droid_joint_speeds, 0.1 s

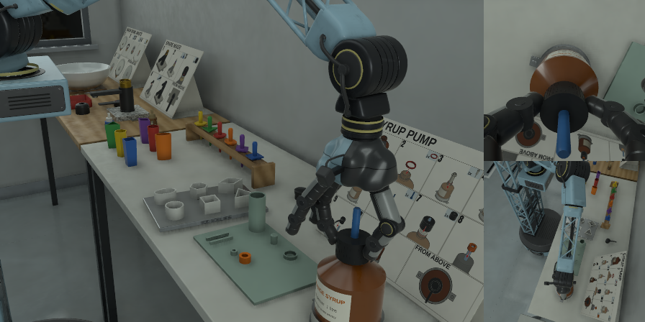R joints 36 61 -37 74 39 57 172, 510 -683 172, 0 0 -100, -32 95 0, 46, tips 0 -36 175, 30 97 176, 0 34 178, -30 95 176. Torso joints 620. Camera 40 -1246 576, 41 84 -36, 90 -44 0

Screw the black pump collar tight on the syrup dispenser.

[0.00, 0.00, 0.00, 0.00, 0.00, 0.00, 0.00, 0.79, 0.000, -0.070, 0.010, 0.000, 0.000, 0.000, 0.000, 0.100, 0.030, 0.000, 0.000, 0.000, 0.000]
